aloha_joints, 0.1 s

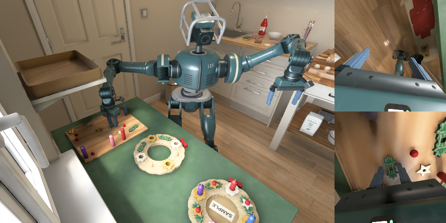R joints 90 105 -96 113 -93 85 41, 289 -512 18, 0 -1 -100, 54 84 -1, 38. L joints -22 126 34 100 124 -91 28, 408 349 236, 0 0 -100, 0 -100 0, 110. Torso joints 261. Base. Camera 1138 -190 705, -82 0 -58, 0 100 -1
[-0.376, 2.193, 0.596, 1.751, 2.159, -1.592, 0.487, 1.00, 1.568, 1.826, -1.670, 1.969, -1.615, 1.480, 0.715, 0.35, 0.261, 0.000, 0.000, 0.000]

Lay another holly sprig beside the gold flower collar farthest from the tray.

[-0.376, 2.193, 0.596, 1.751, 2.159, -1.592, 0.487, 1.00, 1.568, 1.826, -1.670, 1.969, -1.615, 1.479, 0.714, 0.16, 0.261, 0.000, 0.000, 0.000]
